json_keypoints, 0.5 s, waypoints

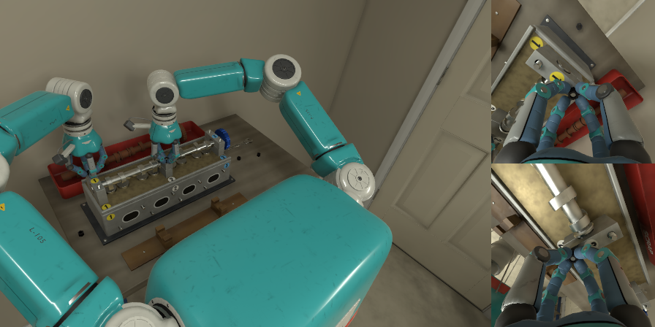R 469 -36 164, 0 0 -100, 20 -98 0, 9, tips 0 -12 122, 11 0 123, 0 11 123, -11 0 122. L 530 150 165, 1 1 -100, 5 100 1, 15, tips 0 14 124, 14 0 124, 0 -15 123, -14 0 124. Base. Camera -132 300 732, 52 -57 -64, -66 -74 12
{"right": {"points": [469.2, -35.8, 284.2, 466.5, -21.8, 164.2, 472.1, -50.2, 164.3], "thumb": [0.0, -11.5, 122.0], "index": [11.2, 0.0, 122.6], "middle": [0.0, 10.9, 123.1], "ring": [-11.2, 0.0, 122.4]}, "left": {"points": [529.7, 149.6, 284.9, 531.3, 167.6, 165.1, 529.5, 132.9, 164.9], "thumb": [0.0, 13.5, 123.8], "index": [14.1, 0.0, 123.6], "middle": [0.0, -14.6, 123.5], "ring": [-13.7, 0.0, 123.8]}, "base": [0.0, 0.0, 0.000]}

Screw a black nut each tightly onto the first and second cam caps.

{"right": {"points": [468.3, -65.0, 320.0, 460.9, -42.0, 200.0, 475.5, -88.0, 200.0], "thumb": [0.0, -20.3, 122.3], "index": [20.9, 0.0, 122.1], "middle": [0.0, 21.6, 122.6], "ring": [-20.7, 0.0, 121.8]}, "left": {"points": [529.4, 150.1, 284.8, 534.7, 159.4, 164.9, 525.8, 141.5, 164.8], "thumb": [0.0, -3.7, 115.5], "index": [-8.5, 0.0, 112.0], "middle": [0.0, 7.1, 112.0], "ring": [8.9, 0.0, 111.3]}}
